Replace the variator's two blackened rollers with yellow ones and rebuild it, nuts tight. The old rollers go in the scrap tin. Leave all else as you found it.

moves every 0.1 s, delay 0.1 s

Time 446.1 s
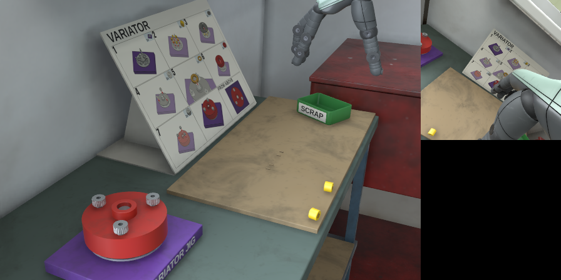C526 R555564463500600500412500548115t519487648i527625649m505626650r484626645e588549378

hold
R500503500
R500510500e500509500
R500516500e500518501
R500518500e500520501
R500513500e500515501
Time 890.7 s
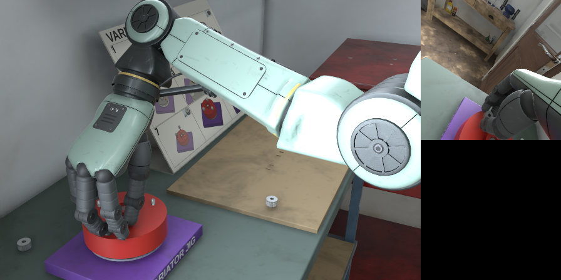C526 R470598391500600500445500416011t520539649i531568650m508571650r487549579e548553366

R500500499500539500500t501518494r500500497
R500499499501542500500i497491497m500492497r500500497
R500499499501541500500r500500497
R500500499501539501500r500500497
R500500499501536501500r500501497
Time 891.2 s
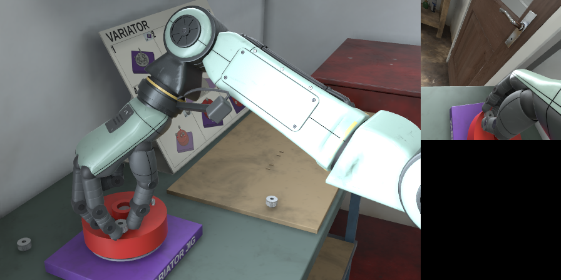C526 R470598390501600500404501470009t519541648i531567650m508571650r487549574e563562354

R501500499500534500500r500501497
R500500499500533500500
R500500499501532500500r500501497
R501499499501528500500t501509497i499495498m500496498r500500499
R501500499500520500500t500499500i501500500m500499500r500500501
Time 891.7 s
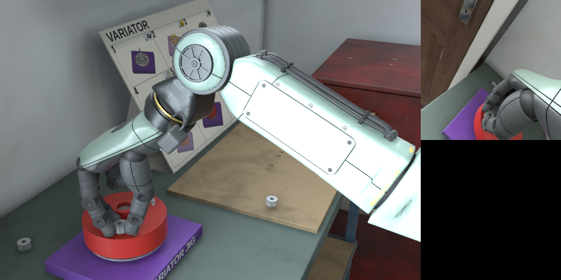C526 R470598390500600500407500535009t519541648i530567650m508572650r487550570e571566343

R501500500500508499500i500501500m500501500
R501500500500493499500
R501500500500480499500t500499500i499501500
R501500500500473500500m500501500
R500500500500469500500t500496500i499503499m500503499
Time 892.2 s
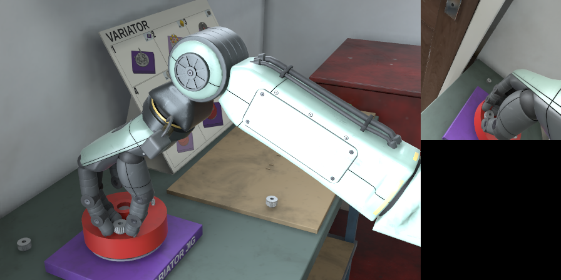C526 R470598390500600500408500539013t519540648i531570651m508574650r487550570e571566343

R500500501500467500500m500504499
R501500501500466500500t500498500i500503499
R500500501499464500500i500503500m500500501r500499503
R499500501499462499500t501500500i501503500r500499506
R500500502500461499500t501501500i500500501m500499500r500499509
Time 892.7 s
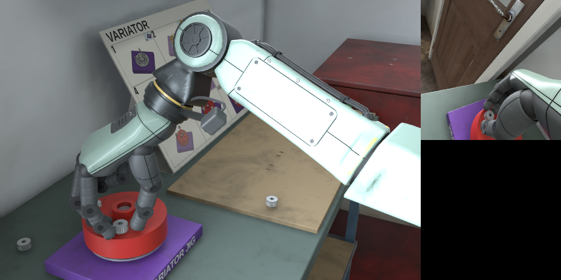C526 R470598390500600500403500476020t519536648i530574649m508578650r487550571e564563352

R500500501500459500500t501504500i500496500m500497499
R499499501499459499500m500494499
R499499501499468499500i500494500m500495500
R499499500499480499500t500498500i500495500m500496500
R500500500500491499500t500499500i500499500m500501500
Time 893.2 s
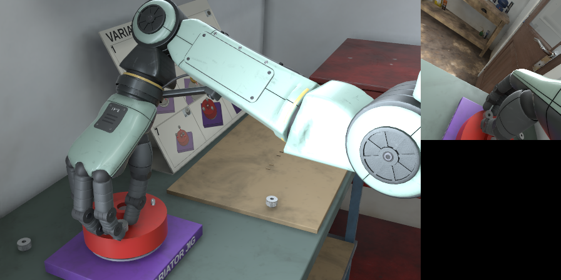C526 R470598391499600500444500417014t520539648i531572650m508572649r487549580e549554365

Rt500507498i499498498m500498499r500500499
R501500500t501514496i499495497m500495497r500500496
Rt501510497i499495498m500496498
Rt501510497m500495498r500500496
Rt501511497i499494498r500500497
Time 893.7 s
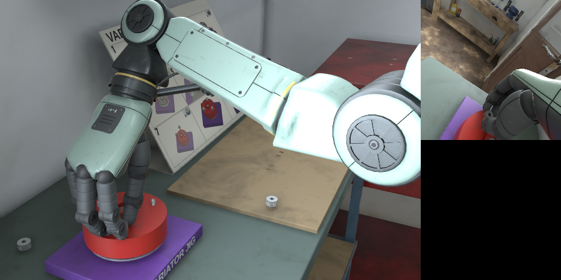C526 R470598391500600500450500413011t520540648i531570649m508571649r487549577e547552367

R500499499500505500500r500500497
R500499500500512500500r500500497
R500499500500523500500r500501497
R501500499500535500500t502512497m499495498r500501497
R501500499500541501500t502513496m499494497r500501497
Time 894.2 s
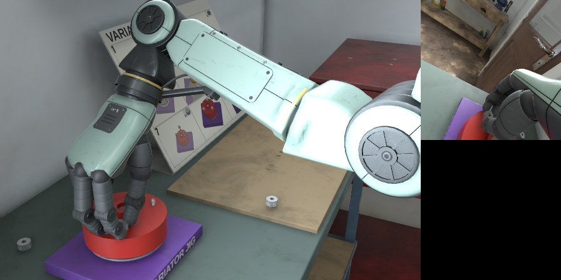C526 R470598391501600500434501425011t519540648i531570649m508571649r487549572e551555364

R501500499500542501500t502515496i499493498m499493497r500501497
R500500498500540500500t503516495i498492498m500492497
R500500498501537500500r499501498
R500500498501535500500t503516495i498491497m500491497
R500500498501534500500r500501499
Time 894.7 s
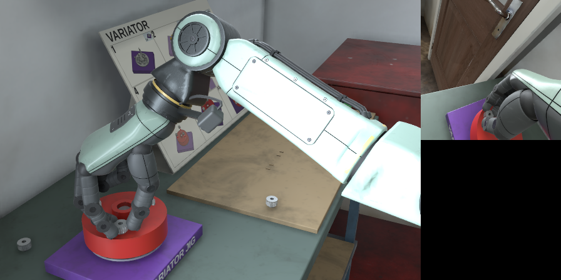C526 R470598391500600499400500491010t519541648i530569650m508571649r487551568e566564350

R500500498501532500500
R500500498501530500500t502512496i499493497m500494497
R500500498500524500500t501504499i500498499m500498499
R500500499500516500500t500499500i500501500m500500499r499499500
R501500499501501500500m500501500
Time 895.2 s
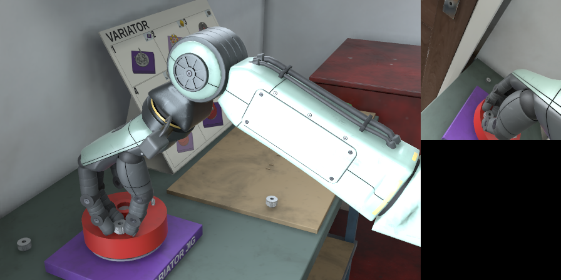C526 R470598390500600499412500547010t518541648i531569649m508571650r487552567e571566342

R501500499501486500500t501499500i499501500
R500500500500476499500t501499500i499501500
R500500500500470499500t500497500i500502500m500502500
R500500500500468500500i500502500
R501500501499467500500
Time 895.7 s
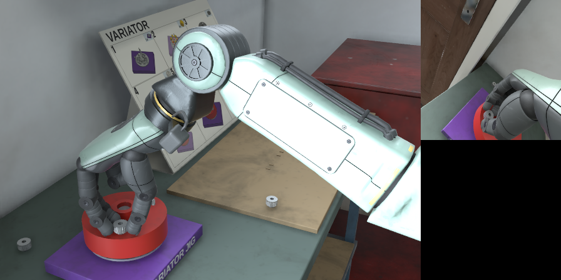C526 R470598390500600501402500522015t519538648i530572650m508573650r486551567e570566345

R500500501499465500500t500501500
R500500501499463500500t500501500i500501500m500501500r501500502
R500500502499461500500t501500500i500502500r501499506
R499500502500459499500t501501501i500496500m500497500r501498512
R499500501500458499500t501503501i500495500m500495500
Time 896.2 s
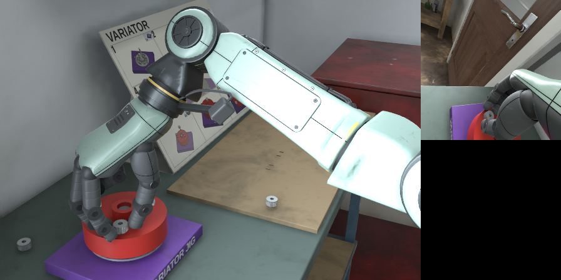C526 R470598390499600500411499454018t519538648i531575650m508576650r486550569e560561356

R500499501499464499500
R500499501499475499500t500501500i500494500m500495500
R500500500500491499500t500504499i500498499m500499499
R500500500500507499500t500511497i499494498m500496498r500500498
R501500500500522500500t501519494i498492497m500494497r500500496
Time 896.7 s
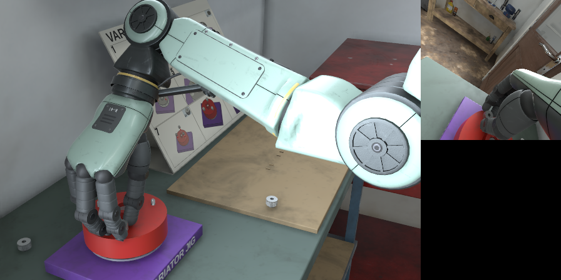C526 R470598391500600500447500415013t520538649i531570651m508570650r487549579e548553366

R501500499500535500500t502521493i498491496m500492496
R500499499500542500500i498490496m500491496r500500497
R500500499500542500500r500500497
R500500498501540500500i498491497r500500497
R500499498501537501500r500500497
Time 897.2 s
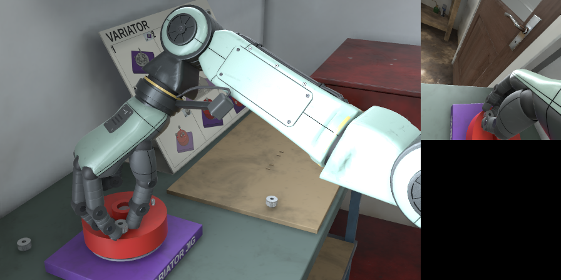C526 R470598391501600499407500463010t519541648i531569650m508571649r487549575e561561355

R500499498501536501500r500501497
R500499499500534500500
R500499498500532500500r500501497
R500499498501531500500t503514496i499493498m499493497
R500499498501525500500t501505499i500498499m500497499r500499500
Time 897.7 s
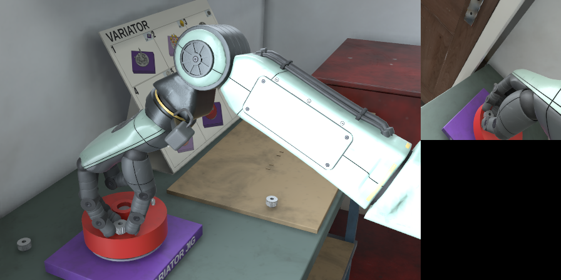C526 R470598390500600499404500529010t519541648i531569650m508571650r487550570e571566344

R500499499501515500500t500499500i500501500m501500500r500499502
R500500499500500500500m501500500
R500500499500486500500t500499500i499501500m500500499
R501500500500476500500t500499500m499500500
R501500500500471499500t500497500i500503500m500502500
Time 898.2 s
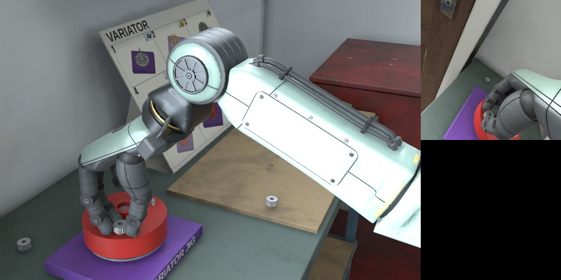C526 R470598390500600500410500543014t518539649i531571650m509573650r487549571e572566342

R500500500500468500500t500496500i500503500m500504500
R500500500500466500500t500498500m500503499
R500500502500466500500
R500500502499464499500t501500500i500502500m500499500r500500504
R500500501499461499500m500499500r500499506
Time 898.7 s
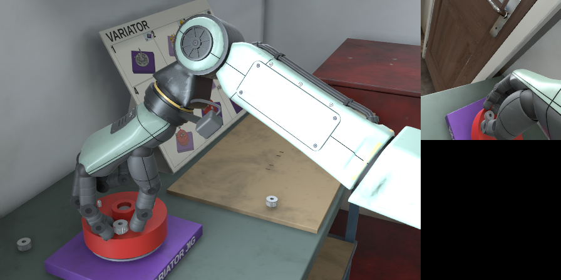C526 R470598390500600501401500483020t518536649i531575650m508577649r487549571e565564350

R499500501499459500500t501504500i500495500m500497500r500499508
R499500501499458500500t500505500m500495500
R500499501500463499500t500505500i500494500
R500499501500475499500t500499500i500494500m500495500
R499500500500491499500i500496500m499500500
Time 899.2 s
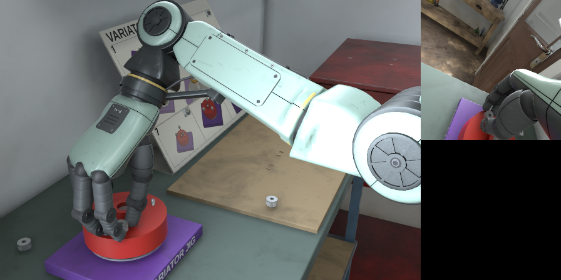C526 R470598391499600500440500420014t520539649i531571650m508573650r487548580e550555365

R500500500500507499500t500508498i499496499m500497499r500501499
R501500500500523499500t501517495i498495497m500495497r500500497
R501500500500536500500t501514496m500496498r500500496
R501500499500541501500t502513497m500495498
R500500499500541501500t502514496i499493498m499494498r500500496
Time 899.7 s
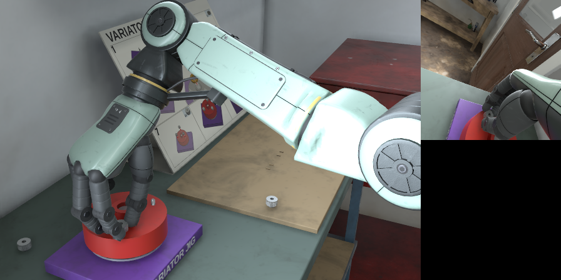C526 R470598391501600500423500436010t519541648i531569650m508571649r487548577e555558361

R500500498500540500500t503516495i499491497m499492497
R500500498500538500500t503518494i498490497r500500497
R500500498501536500500m500492496r500501497
R500500499501534500500r500501497
R500500499501532500500r500501497
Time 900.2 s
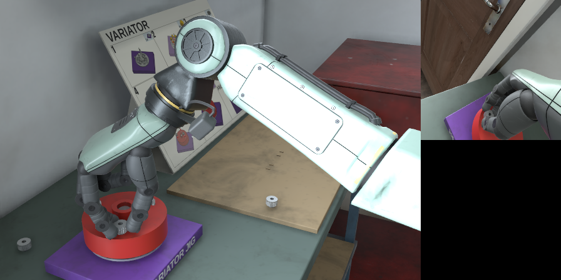C526 R470598391500600499400500505009t519542648i531569650m507571649r487548572e568565347

R500500498501530500500t502513496i499493497m500494497
R500499499501524500500t501504499i500497499m500498499r500500501
R500499499500516500500t500499500i500501500m500499500
R500500499500501500500m499500500
R500500499501486500500t500499500i499501500m499500500
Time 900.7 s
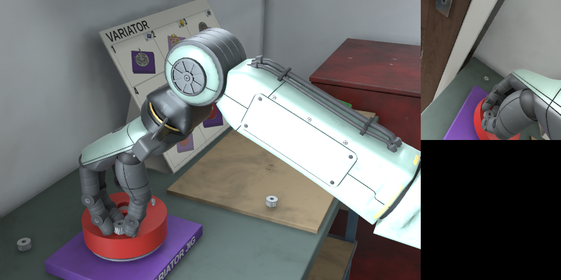C526 R470598390500600500415500552011t519541648i531570650m508572650r487549571e572566342

R500500500500476500500i500501500m500501500
R500500500500470500500t501497500i500503500m501503500
R500500501500468500500t501496500i500504500m501504500
R501500501500467500500t500496500i500503500m500504499
R500500501499465500500t500499500i500502500m500501500r500499502
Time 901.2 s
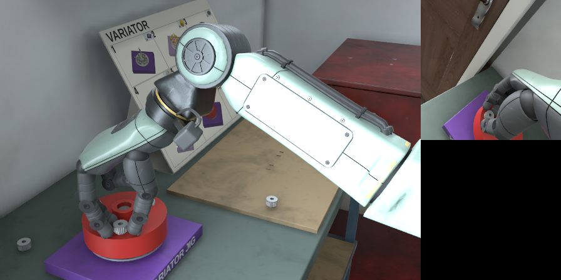C526 R470598390500600501400500510018t519538649i531574650m508575650r487549571e569565346

R500500501499463499500i500502500m500499500r500499505
R500500502500461499500r500499506
R500500502500459499500t500504500i500494499m501498500r500500507
R499500501499458499500t500505500m500495500
R499499501499463499500i500494500
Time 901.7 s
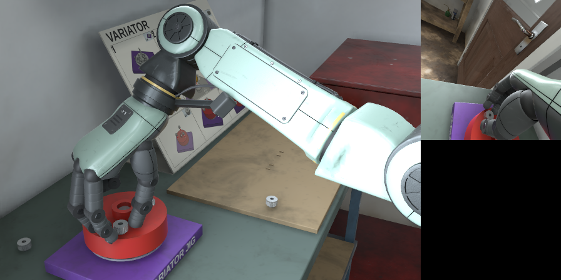C526 R470598391500600501419500441019t519537649i531575650m508576650r487548577e557559359

R500499501499475499500t500499500i500495500m500495500
R500499500499487499500i499500500m500495500
R500500499500495499500t500505499i499497499m500499499r500500499
R500500500t501513497i499495498m500497498r500500497
R501500501500500500500t501517496i499493498m500496498r500500496
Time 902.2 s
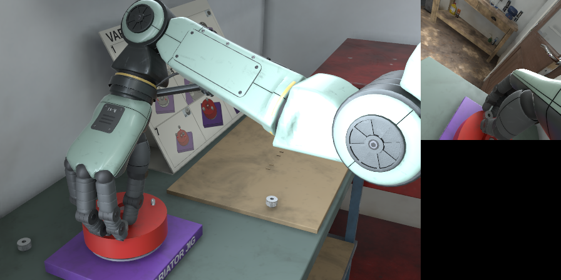C526 R470598391500600500450500413013t520538649i531570650m508570650r487548580e547552367

Rt501515496m500495498
Ri498492498m500494498r500500496
R500500499i498492497
Rr500500497
Rr500501497
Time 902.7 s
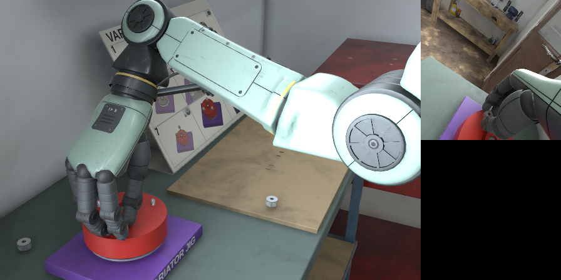C526 R470598391500600500450500413010t519541649i531570650m508571650r487548574e547552367

hold
Rr500501497
hold
Rt502514496i499493498r500501497
R500501499500501500500
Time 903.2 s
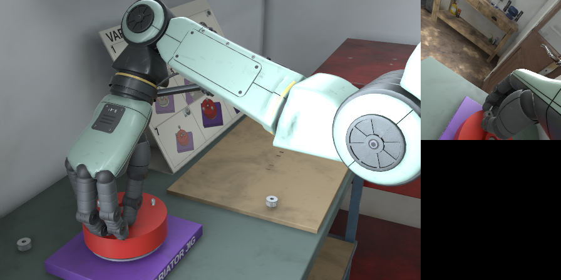C526 R470598391500600500450500413010t519541649i531570650m508571650r487550570e547552367

R500501499500508500500
R500500499500518500500t502516495i498492497m499493497r500501499
R500501499500530500500t502518494i498491497
R500501499500539500500t503519494m499492496
R501501499500542500500t503519493
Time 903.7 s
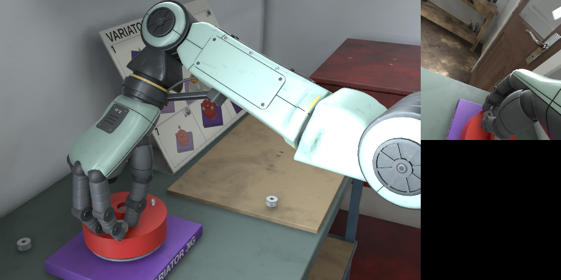C526 R470598391500600500424500435010t519541649i531569650m508570650r487551568e553557363

R500501498500541501500
R500501498501539501500i498490497
R500500498501537500500
R500500498500536500500
R500501498500534501500
